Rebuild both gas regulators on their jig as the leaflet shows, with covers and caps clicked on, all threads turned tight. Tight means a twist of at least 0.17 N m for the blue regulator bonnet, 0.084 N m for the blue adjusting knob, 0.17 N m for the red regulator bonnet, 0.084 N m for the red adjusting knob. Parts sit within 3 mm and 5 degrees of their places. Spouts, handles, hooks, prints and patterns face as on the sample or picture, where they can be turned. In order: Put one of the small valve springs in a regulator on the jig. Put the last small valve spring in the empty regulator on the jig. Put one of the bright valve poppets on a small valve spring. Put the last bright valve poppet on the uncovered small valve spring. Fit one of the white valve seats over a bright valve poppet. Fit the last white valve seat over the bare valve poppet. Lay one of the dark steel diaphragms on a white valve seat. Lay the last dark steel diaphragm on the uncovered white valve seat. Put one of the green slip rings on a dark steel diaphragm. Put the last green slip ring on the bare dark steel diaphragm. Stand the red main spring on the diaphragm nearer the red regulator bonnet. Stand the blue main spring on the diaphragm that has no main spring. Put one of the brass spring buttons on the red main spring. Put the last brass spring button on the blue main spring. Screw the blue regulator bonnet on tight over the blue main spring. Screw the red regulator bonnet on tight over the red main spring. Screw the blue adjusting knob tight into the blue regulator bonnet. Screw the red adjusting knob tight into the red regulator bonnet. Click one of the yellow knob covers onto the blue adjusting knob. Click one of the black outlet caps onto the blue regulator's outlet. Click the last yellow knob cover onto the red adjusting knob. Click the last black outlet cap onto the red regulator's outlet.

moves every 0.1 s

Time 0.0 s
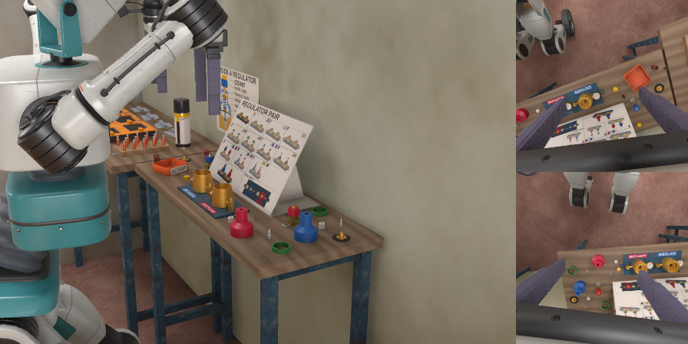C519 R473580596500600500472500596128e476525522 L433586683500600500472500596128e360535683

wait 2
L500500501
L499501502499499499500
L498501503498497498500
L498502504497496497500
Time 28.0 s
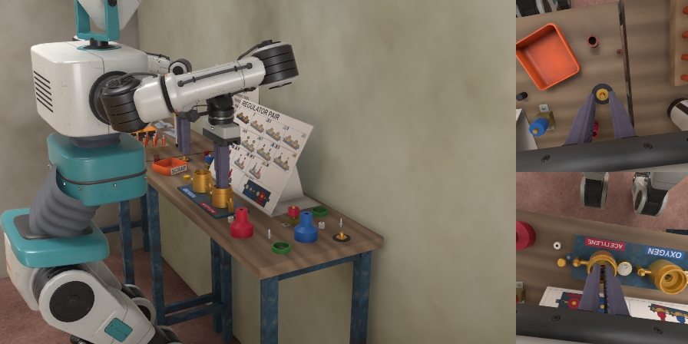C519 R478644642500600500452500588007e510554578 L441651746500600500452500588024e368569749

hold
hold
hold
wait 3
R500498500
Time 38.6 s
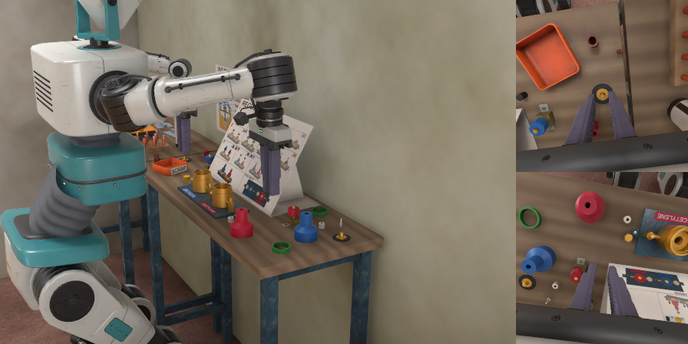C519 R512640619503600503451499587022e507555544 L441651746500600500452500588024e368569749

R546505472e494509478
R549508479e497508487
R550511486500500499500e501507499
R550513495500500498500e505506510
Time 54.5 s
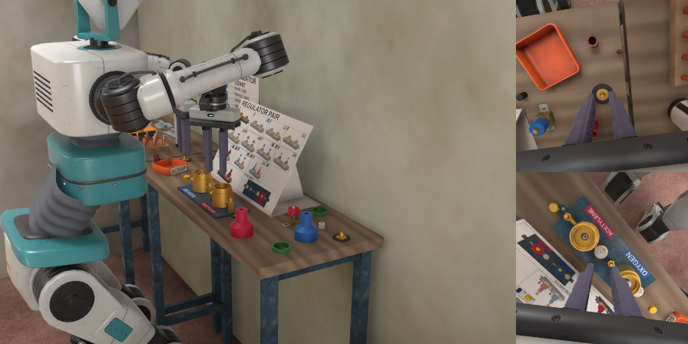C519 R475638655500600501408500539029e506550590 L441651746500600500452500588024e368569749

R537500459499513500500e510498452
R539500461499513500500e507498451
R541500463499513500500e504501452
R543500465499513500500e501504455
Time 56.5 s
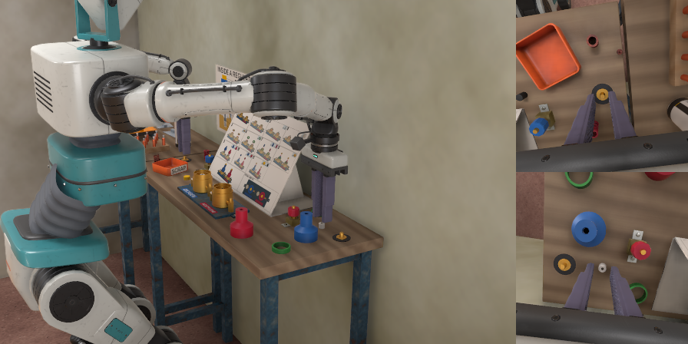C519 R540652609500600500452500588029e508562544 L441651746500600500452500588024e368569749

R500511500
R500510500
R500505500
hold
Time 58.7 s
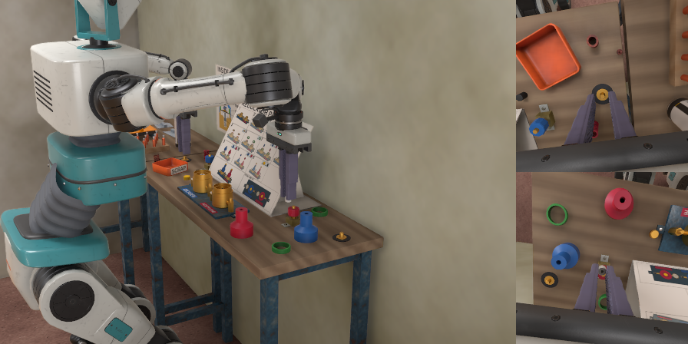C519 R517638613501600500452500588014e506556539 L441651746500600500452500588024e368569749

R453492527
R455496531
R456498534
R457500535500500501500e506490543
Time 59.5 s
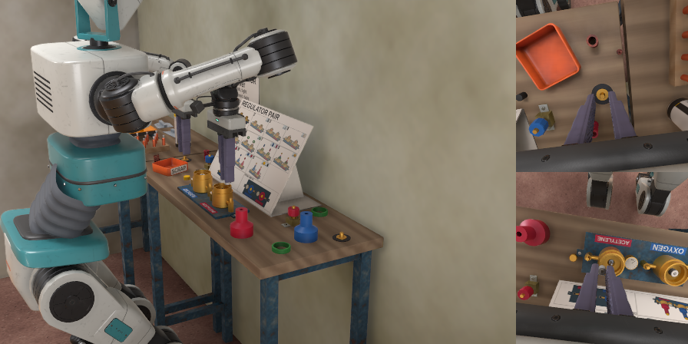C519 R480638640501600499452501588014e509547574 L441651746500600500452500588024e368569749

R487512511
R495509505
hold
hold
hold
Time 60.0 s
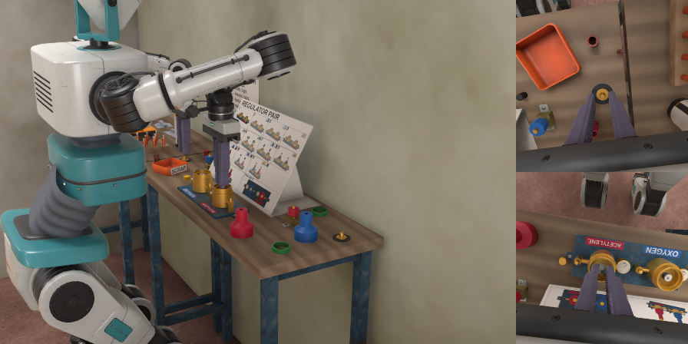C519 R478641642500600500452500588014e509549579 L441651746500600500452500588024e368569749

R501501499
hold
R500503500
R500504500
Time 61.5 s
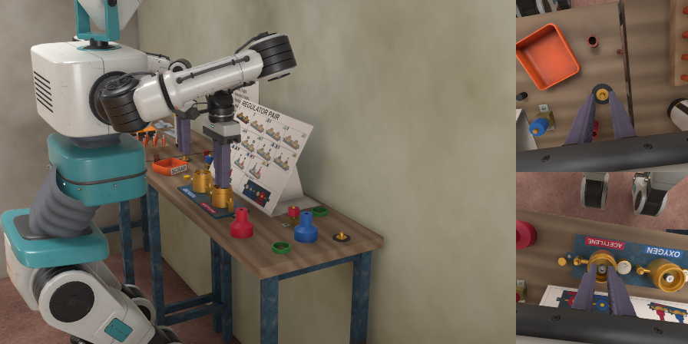C519 R478643642500600500452500588019e509550579 L441651746500600500452500588024e368569749

R500500500500500500481
hold
hold
hold
R500501500
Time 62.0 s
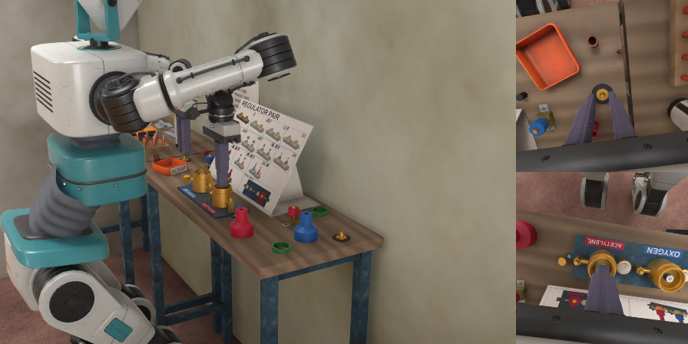C519 R478643642500600500452500588000e509550579 L441651746500600500452500588024e368569749

R500503499
R500504499
R500504499
hold
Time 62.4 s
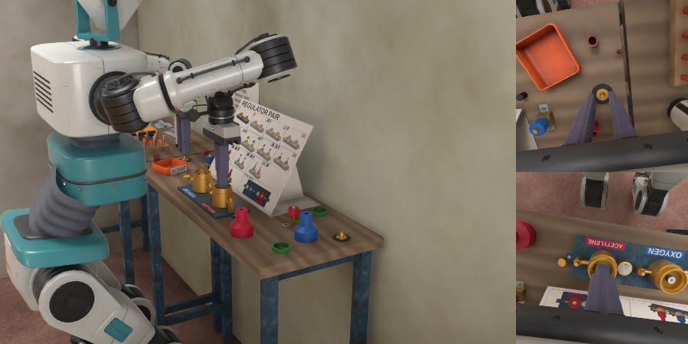C519 R478644642500600500452500588000e509550579 L441651746500600500452500588024e368569749

R500503499
R500504499
R500505499
R500505500
hold
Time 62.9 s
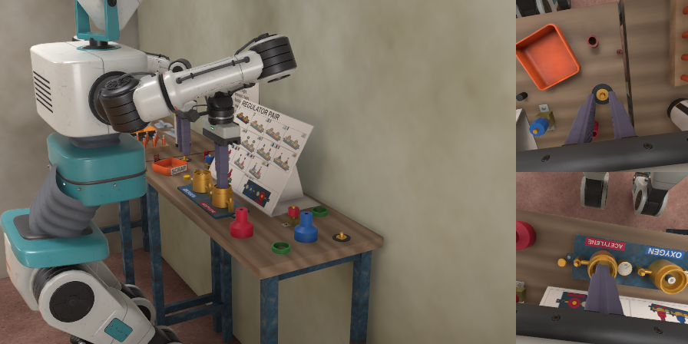C519 R478644642500600500452500588000e509550579 L441651745500600500452500588024e368569749

hold
R500503500
hold
hold
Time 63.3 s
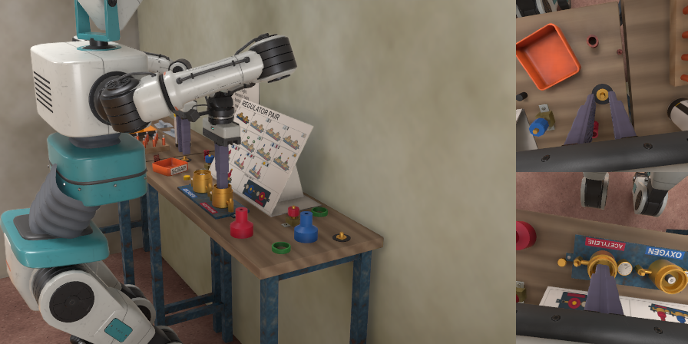C519 R478644642500600500452500588000e509551579 L441651746500600500452500588024e368569749

hold
R500503500500492500500
R499504499500485500500
R500504499500482500500
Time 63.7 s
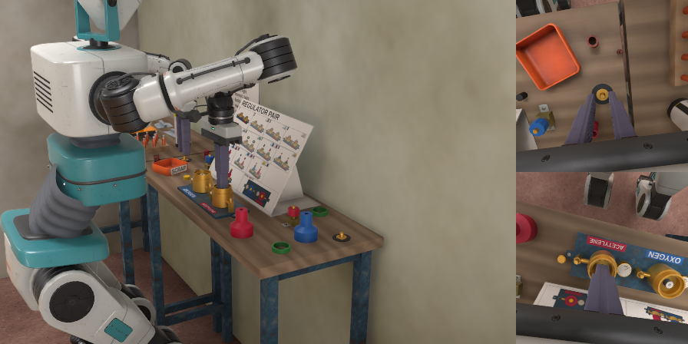C519 R478644642500600500442500582000e509551579 L441651746500600500452500588024e368569749

R500504499499481500500
R500504499499481500500e500501503
R500503500500484501500
R500501501500497500500
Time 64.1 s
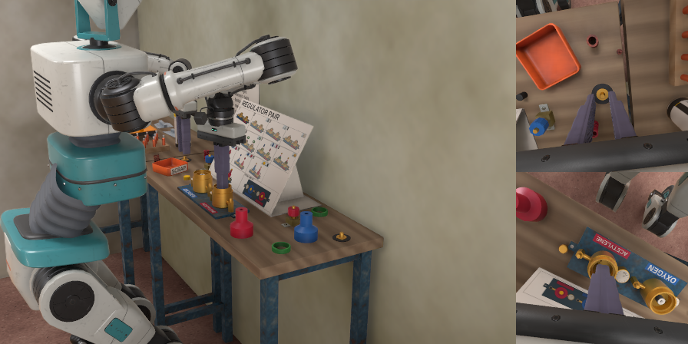C519 R478644642500600500423500564000e509552579 L441651746500600500452500588024e368569749

R499501501500511500500
R499502500500517500500
R500503499500519500500
R500504499500519500500
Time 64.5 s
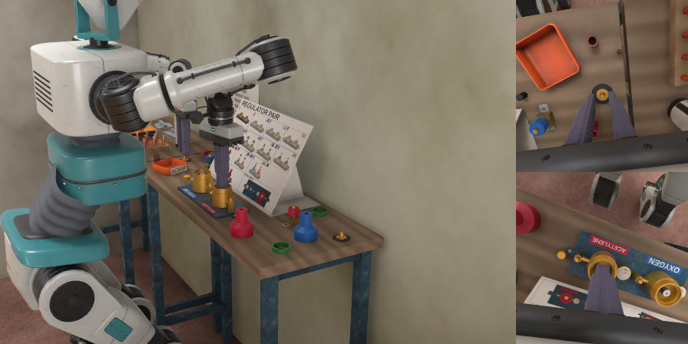C519 R478644642500600500438500579000e509551579 L441651746500600500452500588024e368569749

R500506500500517500500
R500506500500511501500
hold
R500503500
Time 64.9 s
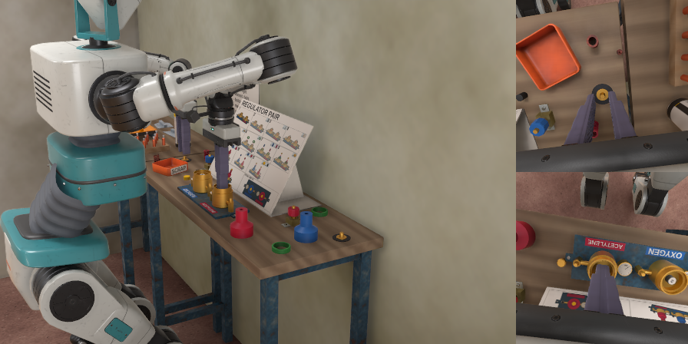C519 R478644642500600500452500588000e509551579 L441651745500600500452500588024e368569749

R500501500
hold
hold
L500504501
L500509501
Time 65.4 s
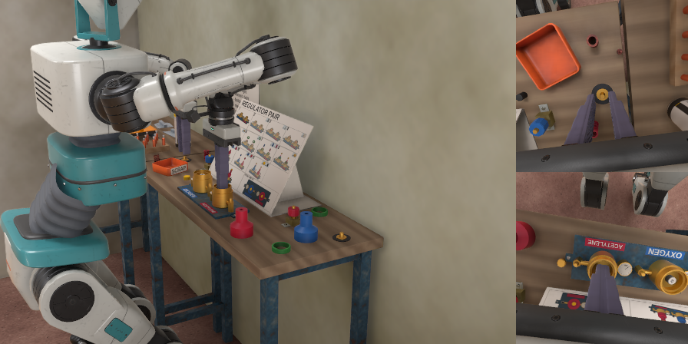C519 R478644642500600500452500588000e509551579 L441652746500600500452500588024e368569749

L499511500
L500510500
L500507500
L500504500
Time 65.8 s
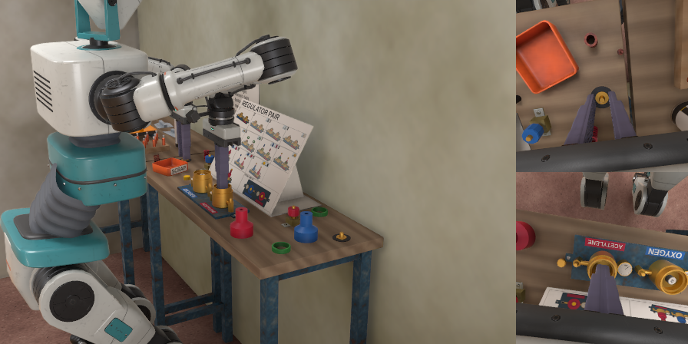C519 R478644642500600500452500588000e509551579 L441656746500600500452500588024e368570749

L500502500
hold
L500500500500500500484
hold
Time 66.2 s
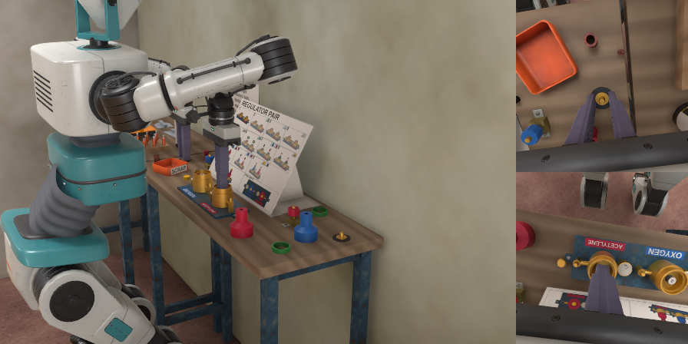C519 R478644642500600500452500588000e509551579 L441656746500600500452500588024e368570749

hold
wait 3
L500500500500500500497
R501500500 L500499500
R503493498 L501490498
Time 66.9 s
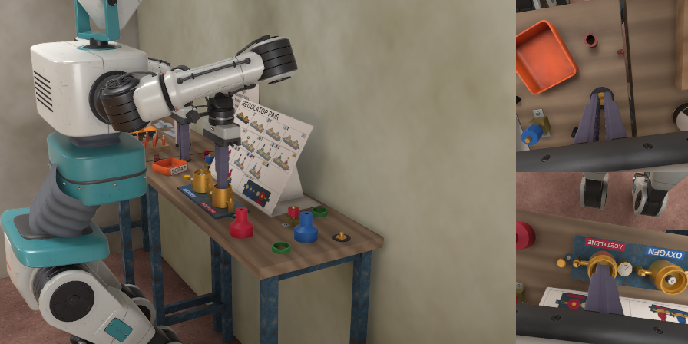C519 R478644642500600500452500588000e509551579 L441656746500600500452500588009e368570749

R508486494500500500524e498490489 L503481493
R521488485 L506477479
R534494477 L509477465
R542499472 L512482457
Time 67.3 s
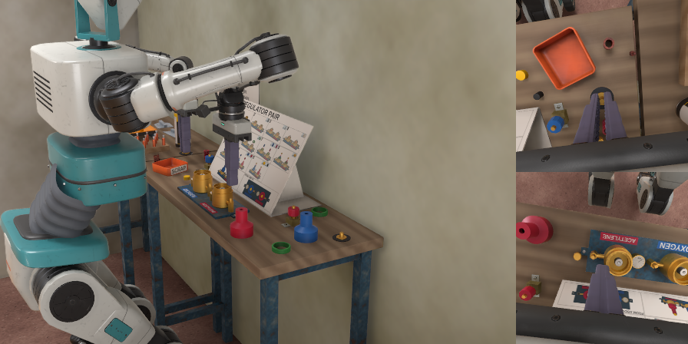C519 R487640636499600500452500588004e510550568 L443647737500600500452500588009e370568750

R545501470 L513488454e525491500
R546503469 L513492453499500501500e530490499
R546503470 L513492453e531492498
R546503469 L514492453e534493496
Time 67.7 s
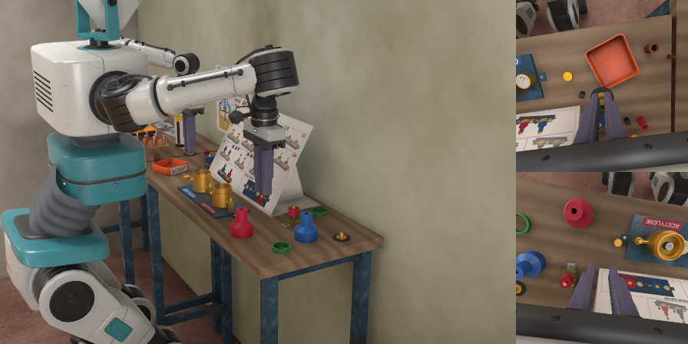C519 R507641623499600500452499588024e509553550 L449643716500600501452499588009e383564749

R546502469 L514492452e536493494
R546502469 L513492452e538493491
R546503469 L513493453e539493488
R545503470 L513493452e540492485
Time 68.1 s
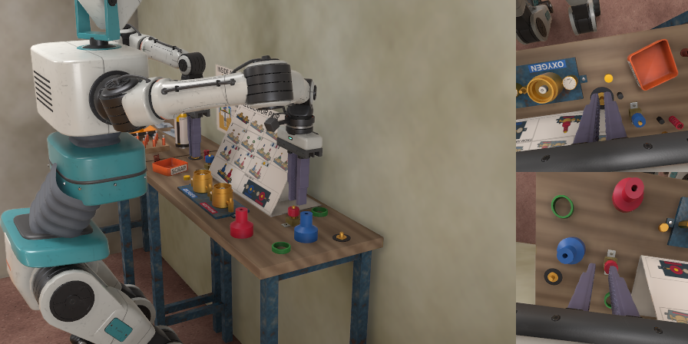C519 R527642609499600500452499588024e506557539 L455639695499600501452499588009e401561745

R545504470 L513493452e541493481
R544508470 L513494454e539494479
R540514473 L512498458e535495478
R528519482 L509505469e526501483
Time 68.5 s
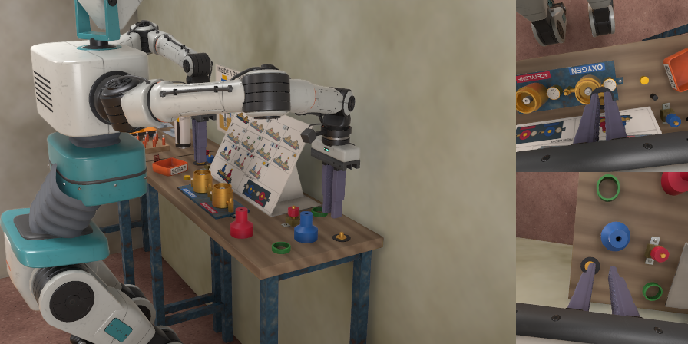C519 R547645596499600500452499588024e505560536 L461637675499600501452499588009e418558735

R514521491 L505510481
R505513497 L503507492
hold
hold
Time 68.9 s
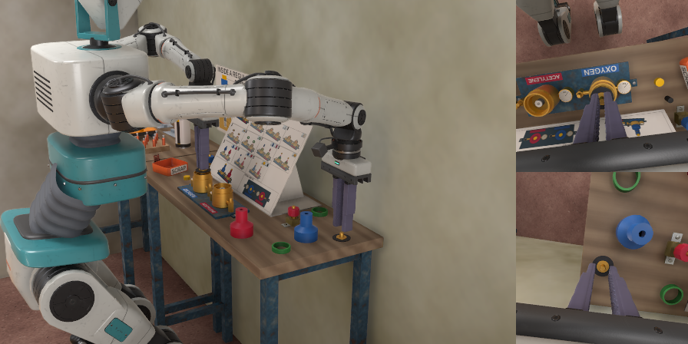C519 R550651593499600500452500588024e506563537 L462640670499600500452499588009e423560732

R500500501500500499500
hold
R500501500 L499501500
R500504500 L498503501
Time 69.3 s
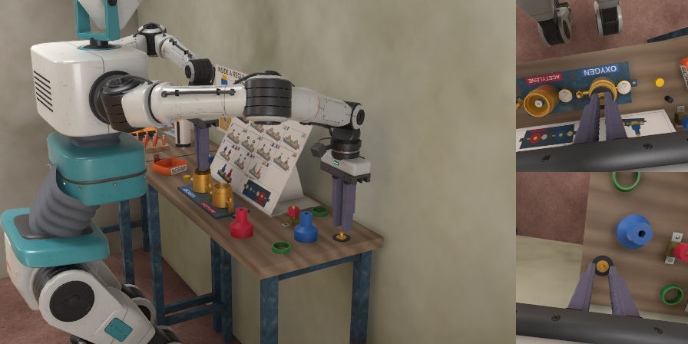C519 R550651593500600500452500588024e506563537 L462640670500600500452500588009e423560732

R500508500 L498504501
R500510500 L499505501
R500510500 L500506500
R499507500 L500505500
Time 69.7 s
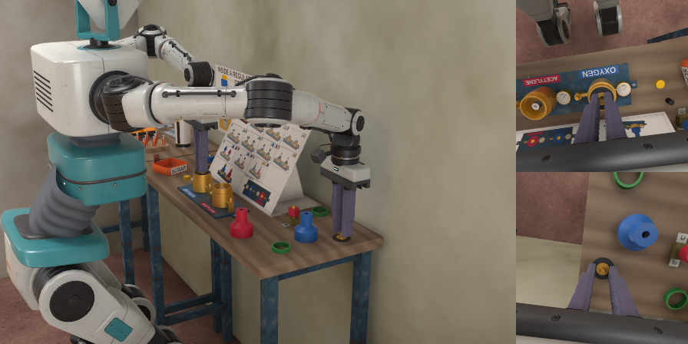C519 R550655593500600500452500588024e506564537 L462642670500600500452500588009e423561733

R500504500 L500504500
R500502500
hold
hold
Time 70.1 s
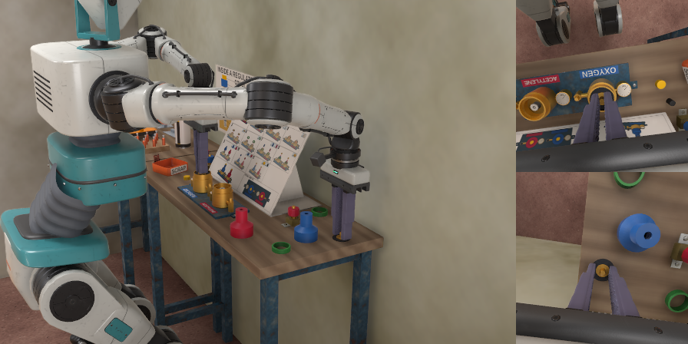C519 R550657593500600500452500588024e506565537 L462643670500600500452500588009e423561733

R500500500500500500484
hold
hold
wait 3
R500500501500500500497
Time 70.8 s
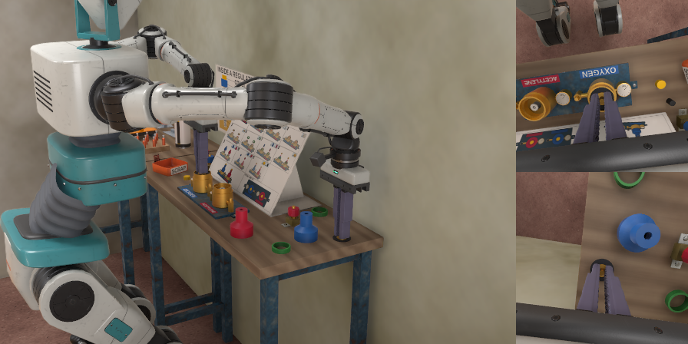C519 R550657593500600500452500588009e506565537 L462643670500600500452500588009e423561733

hold
hold
hold
L500501500500500500506
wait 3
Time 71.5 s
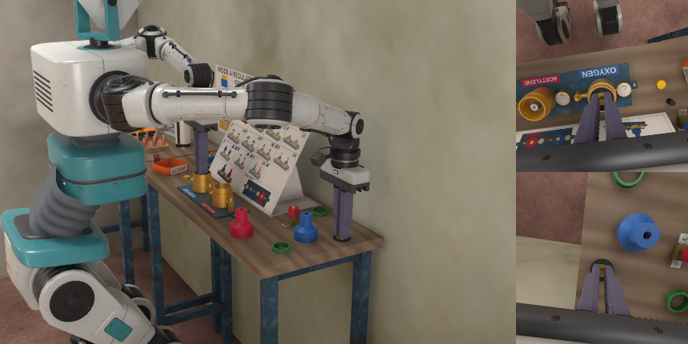C519 R550657593500600500452500588009e506565537 L462643670500600500452500588013e423561733

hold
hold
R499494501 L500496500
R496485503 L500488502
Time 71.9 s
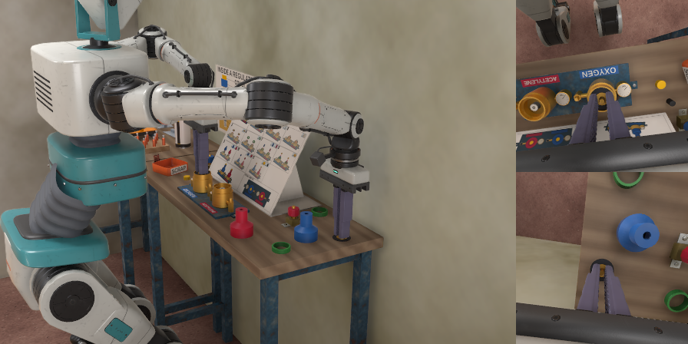C519 R550656593500600500452500588009e506564537 L462642670500600500452500588015e423561733

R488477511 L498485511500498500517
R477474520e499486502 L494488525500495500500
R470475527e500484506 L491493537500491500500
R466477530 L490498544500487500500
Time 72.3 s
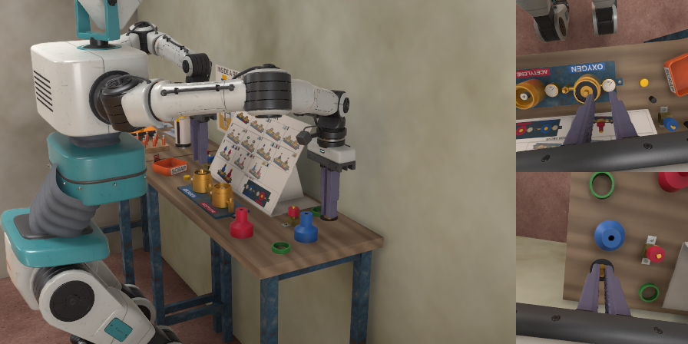C519 R541645601501600500452500588009e506559538 L459637680500600500445500584032e413559739

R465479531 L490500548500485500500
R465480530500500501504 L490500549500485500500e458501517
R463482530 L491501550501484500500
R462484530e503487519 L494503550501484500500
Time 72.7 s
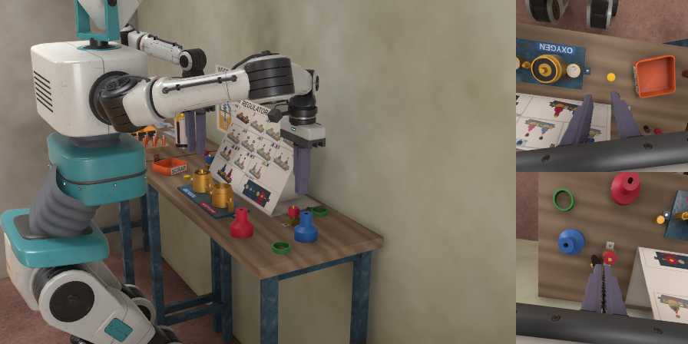C519 R525636615500600500452500588004e507554544 L455637702500600500427501568032e395560746

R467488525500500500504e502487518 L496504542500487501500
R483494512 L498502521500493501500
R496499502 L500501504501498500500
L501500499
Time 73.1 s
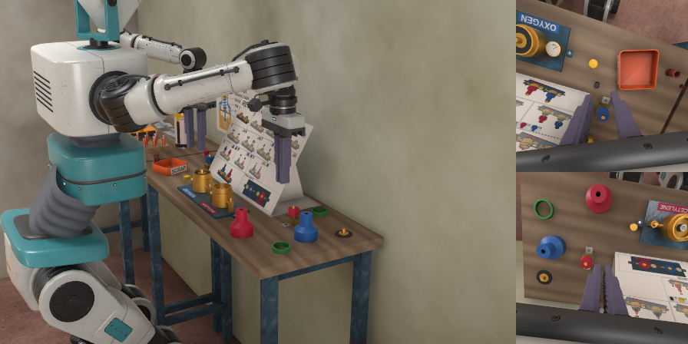C519 R516633621501600500452501588006e507550548 L454638713500600499419500559032e388562748

hold
R500500500
R503498498 L501502508500498500500
R507494496500500500518 L503504520500495500500
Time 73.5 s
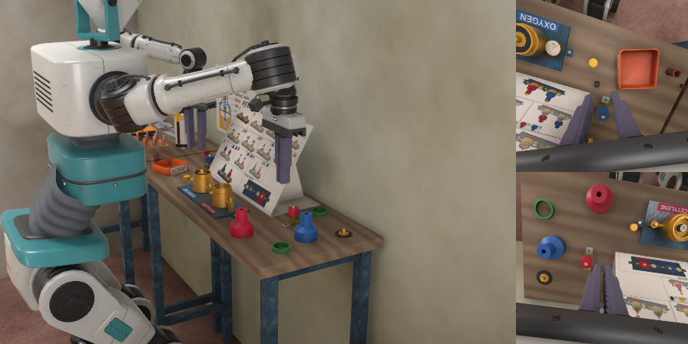C519 R517632621500600500452500588006e507551548 L454638714500600500418500558032e388562748

R515498491 L504508533500491500500
R525508484 L506511545500487500500
R532517479 L507512551500484500500
R535521478 L507512552501483500500
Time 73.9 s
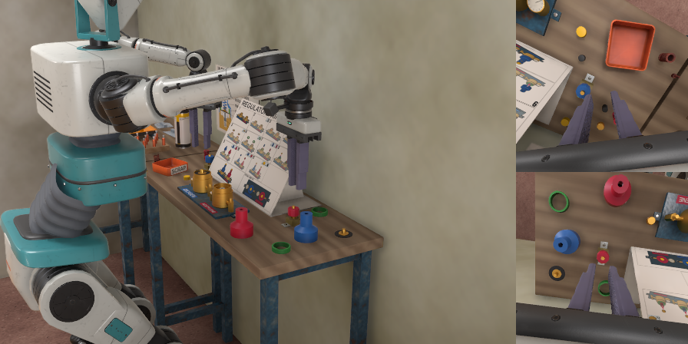C519 R527635615500600500452500588024e507554544 L457643732500600499409500542032e384565749

R535521477 L506511545501487499500
R536521477e500510495 L504510533501492499500e501502501
R535521478e501509498 L503506520501496500500e502499500
R533521479e502510500
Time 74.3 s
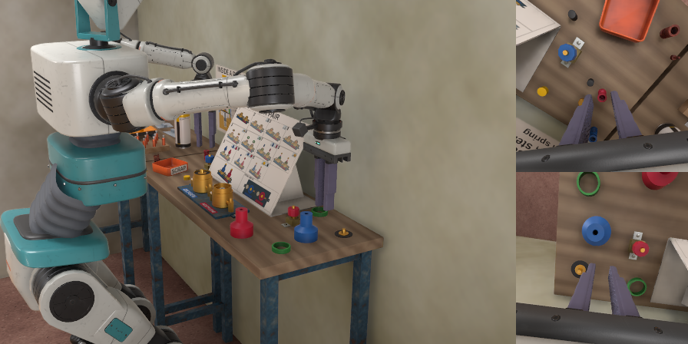C519 R543644605500600500452500588024e507559541 L459647748500600500404500528032e385567749

R528519482 L500501501
R520515487
R511509493
R504503498
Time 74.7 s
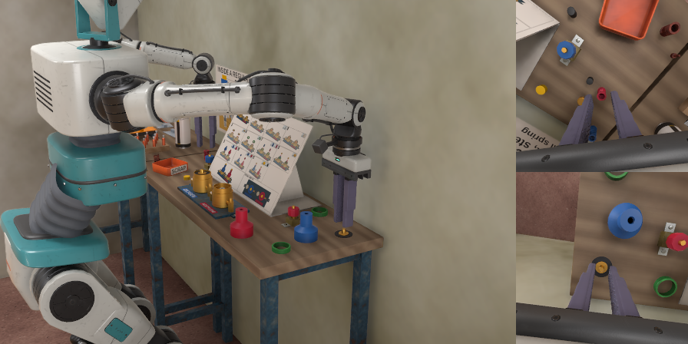C519 R552651599500600500452500588024e508563542 L459647748500600500404500528032e385567749

hold
hold
R500504500
R500508500
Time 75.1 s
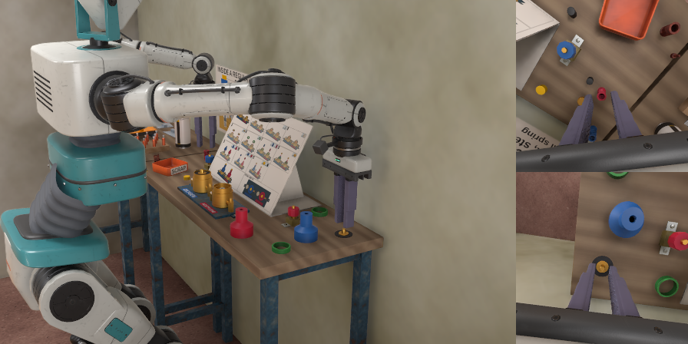C519 R552652599500600500452500588024e508563542 L459647748500600500404500528032e385567749

R500510500
R500510500
R500507500
R500504500
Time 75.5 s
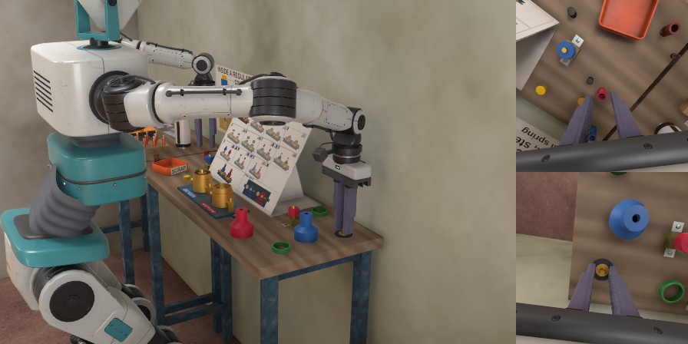C519 R552656599500600500452500588024e508564542 L459647748500600500404500528032e385567749

R500502500
hold
R500500500500500500484
hold
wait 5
